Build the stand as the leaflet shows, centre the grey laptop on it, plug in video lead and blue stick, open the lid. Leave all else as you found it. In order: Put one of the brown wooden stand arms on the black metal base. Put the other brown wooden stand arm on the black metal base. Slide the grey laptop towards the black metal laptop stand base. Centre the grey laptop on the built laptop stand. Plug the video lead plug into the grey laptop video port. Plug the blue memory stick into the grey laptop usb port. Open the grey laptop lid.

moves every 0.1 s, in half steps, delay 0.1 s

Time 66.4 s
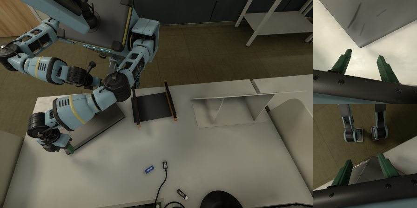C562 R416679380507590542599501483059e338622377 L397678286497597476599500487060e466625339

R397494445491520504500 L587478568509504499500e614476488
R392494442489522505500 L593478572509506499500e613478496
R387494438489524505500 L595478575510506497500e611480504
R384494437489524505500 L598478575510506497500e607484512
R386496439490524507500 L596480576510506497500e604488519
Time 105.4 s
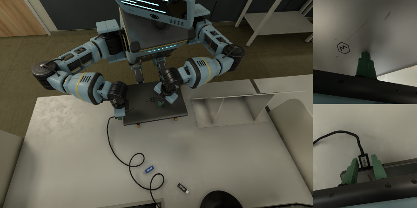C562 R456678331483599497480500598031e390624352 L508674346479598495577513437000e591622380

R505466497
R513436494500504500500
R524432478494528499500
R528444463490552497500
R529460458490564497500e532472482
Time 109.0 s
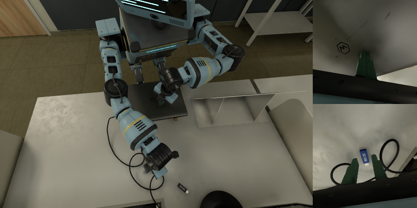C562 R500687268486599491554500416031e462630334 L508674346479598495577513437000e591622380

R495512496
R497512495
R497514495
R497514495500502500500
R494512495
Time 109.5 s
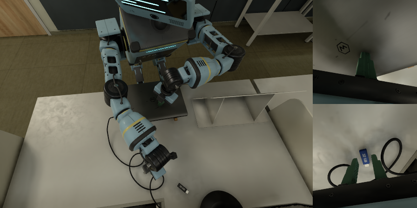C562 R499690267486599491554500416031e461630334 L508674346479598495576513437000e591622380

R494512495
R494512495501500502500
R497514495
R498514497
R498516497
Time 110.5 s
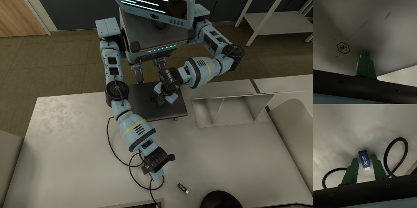C562 R497695266486599491554500416031e462634334 L508674346479598495577513437000e591622380

hold
hold
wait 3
R499502498500500500469
hold
hold
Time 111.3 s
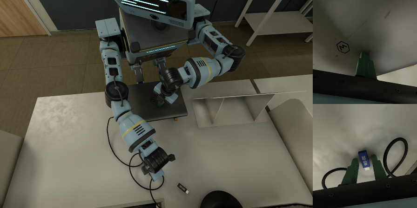C562 R497695266486599491554500416031e461633334 L508674345479598495576513437000e591622380

hold
hold
hold
R500460500
R501420502
R496402508500492500500
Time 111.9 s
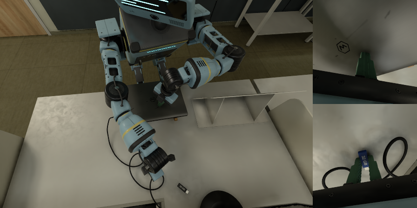C562 R497692266486599491554500416017e461632334 L508674345479598495576513437000e591622380

R490412517502482499500
R480422527504462495500e425448494
R475434537507442493500e407456500
R469448546507432493500e399470503
R464460553507430493500e401480509
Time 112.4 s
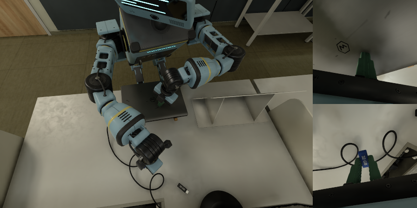C562 R493669271491599489574499433017e445618334 L508674345479598495576513437000e591622380

R457472560503428493500e393490515
R453482568497428492500e384498523
R446490575494428492500e381502533
R445496578495430493500
R445502578495430493500
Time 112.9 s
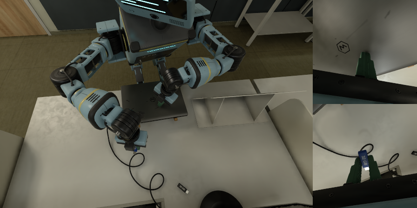C562 R483661286504599487599495486017e415616339 L508674345479598495576513437000e591621380

R448502576495430493500
R448504576495430493500
R447502577495428493500
R445502581494428492500
R443506585494428492500e423522574
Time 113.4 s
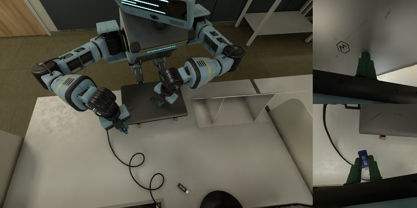C562 R468661307518598488586490549017e390622352 L508674345479598495576513437000e591622380

R443510582495428493500e430522574
R448516576495430493500e442524571
R454524567490430490500e449526573
R462532557485432489500
R473544549485438489500
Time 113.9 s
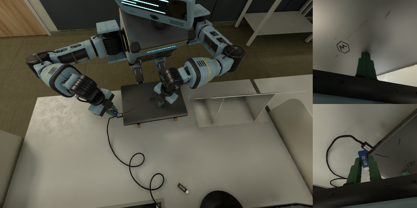C562 R452664329531595498531492595017e372628372 L508674345479598495576513437000e591622380

R484554543486448490500
R502560530493470493500
R519558516
R516536506500498500500
R507512503
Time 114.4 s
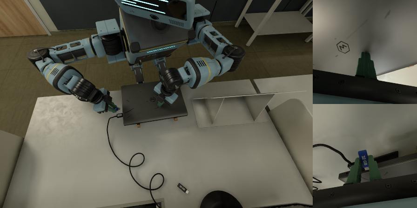C562 R450678339538592502494500600017e367633382 L508674345479598495576513437000e591622380

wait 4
R500500500
hold
hold
R502496499 L500514500
R505494497 L500524500
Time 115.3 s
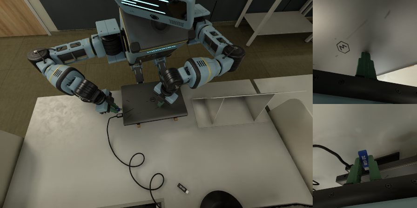C562 R451680339538593502494500600017e367633382 L508674345479598495576513437000e591622380

R508496497 L500526500
R509502499
R507508500
R506514501500500500500
R505510504 L500526500
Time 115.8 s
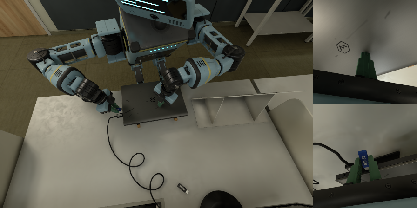C562 R452679339537593502494500600017e367632381 L508674345479598494577513437000e591622380

R503506508
R503506510
R503504510502496503500
R504502509502488513500
R505498504502482523500
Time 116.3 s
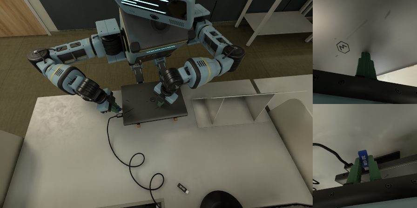C562 R452679340536593500495502600017e367633381 L508674345479598495576513437000e591622380

R507496500500478527500
R510496497499478526500
R510496497500486517500
hold
R506500498
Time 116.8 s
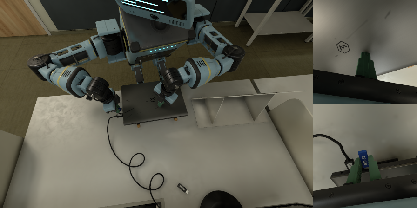C562 R453678339516599503481500598017e374630369 L508674345479598495576513437000e591622380

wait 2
R509500499
R513500501
hold
R513502501
R513502501
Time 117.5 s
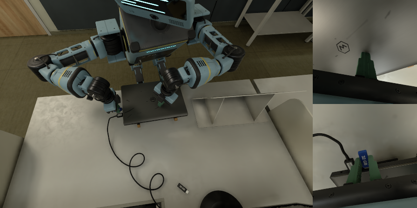C562 R454678339515599503481500598017e375630368 L508674345479598495577513437000e591622380

R516502501
hold
hold
hold
hold
R502502499
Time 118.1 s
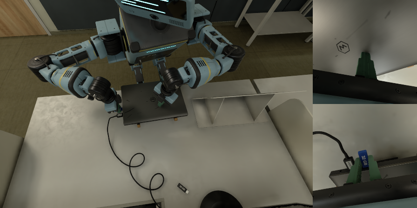C562 R455678339516599503481500598017e375630367 L508674345479598495577513437000e591622380

R498502497500498497510
R496500498502500499506
hold
R499502498500500500500
R500496497 L500520500
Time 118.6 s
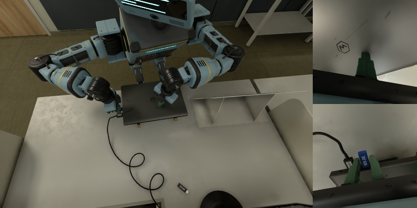C562 R454678339517599503480500598023e375630368 L508674345479598494576513437000e591622380

R495468496 L500484500
R499442496499500498477 L503442498500498500500e499464506
R535448497497500495500 L515410497493492500500
R576470497496500491500 L535406497483482500500
R604488495495498489500 L565414491471466501500
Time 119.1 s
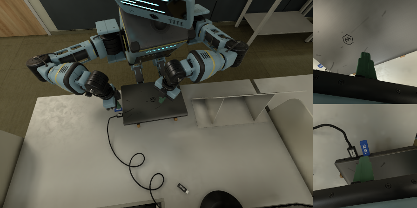C562 R459668339519598501480502598000e376628367 L510661345480597491579511440000e591616381

R614492495494498487500e566484431 L587420487458452500500
R617492495492500486500e573482433 L600422488454446501500e576438569
R617492495492500486500e578484437 L602422491453444499500e568442572
R619494494492500486500e583488441 L605420492453444499500e559460566
R619494494492500486500e587490446 L605420492453446499500e551486552
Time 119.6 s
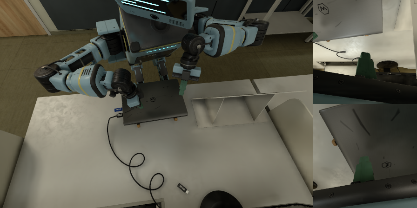C562 R489666338530595496480510597000e394624349 L534639342493585448598495480000e609601397

R619492494492500486500e590492453 L606420494454446501500e542504539
R617492495491498487500e591494460 L604422495456444500500e533500533
R614494495491498487500e593498466 L605420496456444500500
R616492494492500486500e591496472 L598422499457448499500
R616492494492500486500e595496479 L560454502473468500500
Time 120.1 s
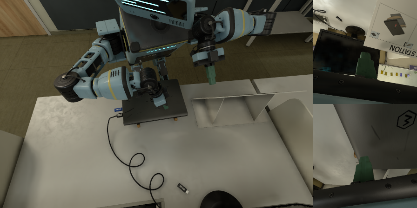C562 R518664337540591490481519596000e419622337 L560620341523559423596497527000e620598409

R610494496494500487500e587496485 L523484501
R567496497494500492500e551498493 L504500499499498498500
R523498498e518504497
R500498497499500498500e497502500
Re497504500
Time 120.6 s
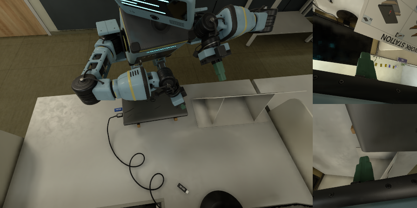C562 R539663336548587486483525595000e436621333 L568614341534550420592501540000e621596412

R499500498
hold
hold
hold
L499500498
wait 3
B498499499
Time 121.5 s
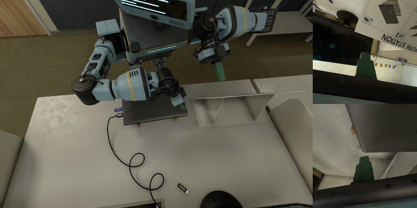C562 R539663336548587486483525595000e436622333 L567614341534550420592501540000e621596412

B490496496
L498500501 B480491491
B469486487
B460483483
B452480480
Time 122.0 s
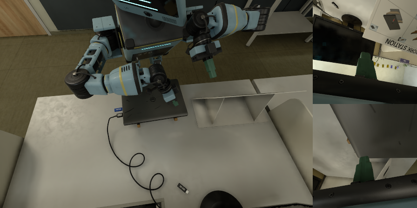C562 R528663342547587485485524596000e427622341 L557614346532550419593501537000e614596415

B446477477
B442475475
B439475474
B438475474
B441475475
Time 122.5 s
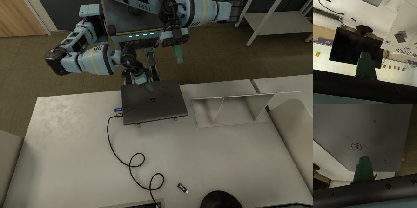C562 R499663362546587481493524597000e397622371 L528614364525550417595501530000e589596429

B446477476
B451479478
B458482482
B466485486
B476490490
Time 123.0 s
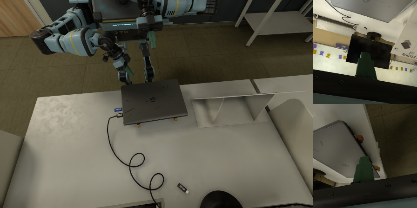C562 R469662387544587477502525597000e369622403 L498614387518549415598501521000e566596444

B487495494
L504504495
hold
hold
hold
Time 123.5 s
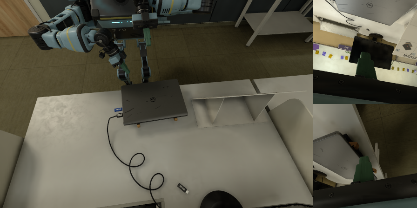C562 R465663391544587476503525597000e363622411 L493614390516550415598501520000e561596448

hold
hold
hold
R496504498 L500546500
R490506497500500503500 L500590500
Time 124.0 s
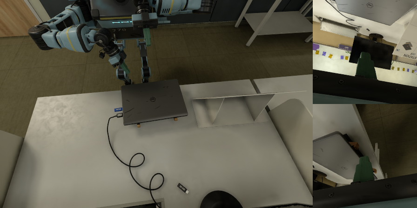C562 R465663391544587476503525597000e363622411 L493614390516549415598501520000e561596448

L499612498e504548478
L499610498e501544480
L497610500500500497500
R500500500 L498610501
L500608500e494556477
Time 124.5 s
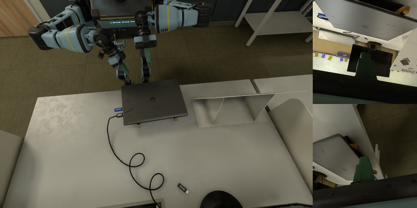C562 R463663391543587476503525597000e363622411 L493644390517550415598500520000e561608442

Re498498501 L500610500e492556479
L497608500e491562480
L498602501e491560484
L500562500
hold
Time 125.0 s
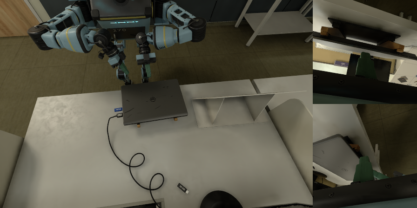C562 R463664391543587476503525597000e363622411 L493670390517550415598500520000e559625436

hold
L500498500
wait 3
L502500499
hold
hold
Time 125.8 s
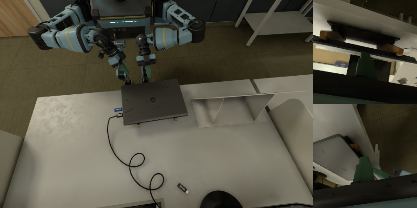C562 R463663391543587476503525597000e363622411 L493672390517550415598500519000e559626436

hold
L500510493
L499522488
L498528487
L498526487
L500516486
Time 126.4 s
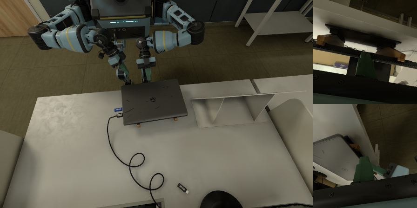C562 R463663391543587476503525597000e363622411 L493677388517550415598500520000e558629436

L502504486
L504500488e497490500
L502500489e497492500
L502496489
L505492489500498500500
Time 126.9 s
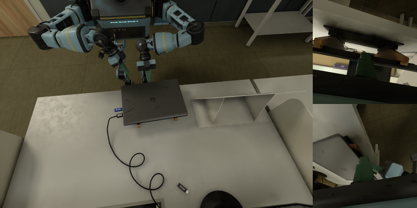C562 R463663391543587476503525597000e363622411 L493678385517550415598500519000e558629435

L504486492
L503476490
L502462489
L502458489
L501468492497500500500
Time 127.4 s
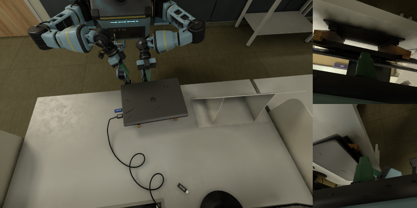C562 R463663391543587476503525597000e363622411 L493673384517551416598500520000e559627436

L503486493
hold
hold
R496500498 L504458485e505472507
R495500496502502499500 L506422474e503450510
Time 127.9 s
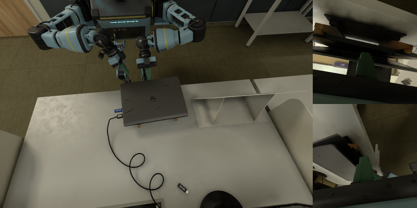C562 R463663391543587476503525597000e363622411 L493670383517551416598500519000e559625437

R497504490 L508406463e506448515
R502512479 L510414456e505458514
R507518465 L511416450e504464512
R509522457 L512426447e499470508
R509524447 L512434447500500500500e497474507
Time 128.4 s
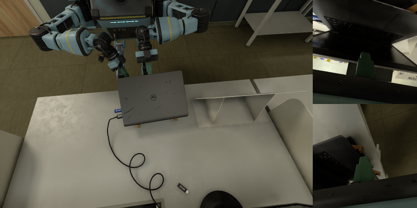C562 R463665387543587477504524597000e363623411 L495650374517550415598500520000e560614440

R511526443 L511442450e493474505
R511524446 L511448453
R508526453 L510452451
R506526467 L511456446
R504524478 L513460439
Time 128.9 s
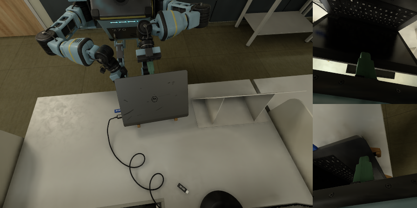C562 R466673372543587477504524597000e369628409 L498634360517551415598499520000e559608440

R503516490 L515462428
R501516494 L516462415e470490485
L520470404500500500500e462492481
L523478401e457500477
L521490399
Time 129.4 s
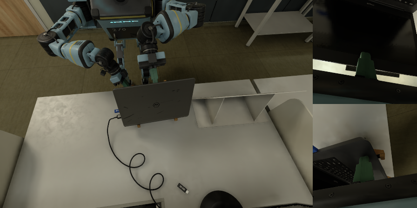C562 R467674371544587477504524597000e370630409 L502624339518550415598499520000e551606437

L521498399
L521508402
L520512410500500500500
L517518424
L514522434
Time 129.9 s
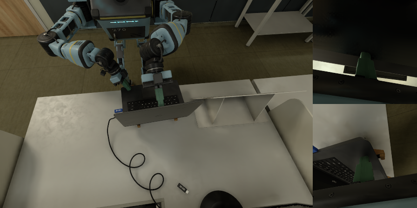C562 R467674371544587477504524597000e369630409 L507623316518550415598499520000e535611428

L510518456
hold
L499500513
L493500539e564482514
R499508498 L492500555500500500540e576474524
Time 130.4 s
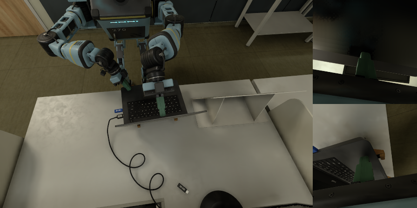C562 R467674371544587477504524597000e369630409 L508626309518550415598499520000e526614425

R486484508 L487502568501500502540e577480529
R471454521498500501540 L484502580501500502540e572482529
R462432539497500500540 L482500592500500500528
R459430556500500500540 L481502594
R460434561501500502537 L483504590
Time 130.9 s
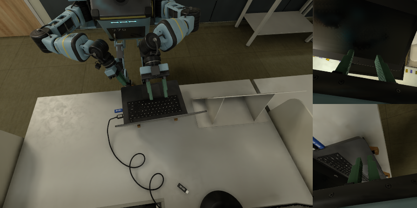C562 R460664377543587476504525597020e364626410 L504626330517550415598499519050e545609433

R463440555e459462522 L482506589e541488527
R478464535 L482504589500498500500e532484524
R493488515 L484504580e525484521
L490504549e515496511
Le505500504
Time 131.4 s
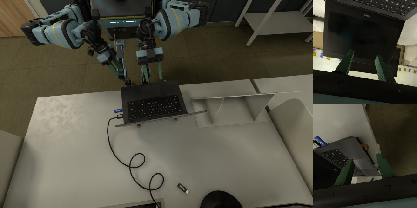C562 R454654386543587476504525597050e355619414 L500628351517549415598500520050e556606439

R499500498
hold
hold
hold
L500502500
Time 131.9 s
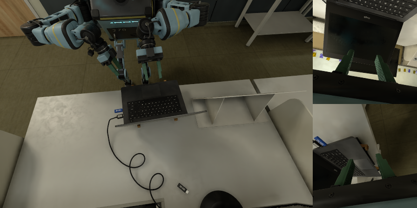C562 R454654386543587476504524597050e355619414 L499628353518550415598499520050e556606440

hold
hold
hold
hold
hold
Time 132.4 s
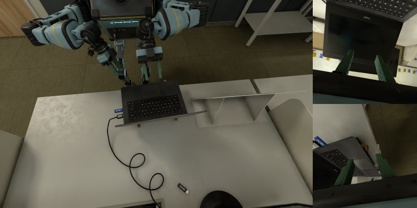C562 R454654386543587476504524597050e355619414 L499628353518550415598499520050e556606440

done
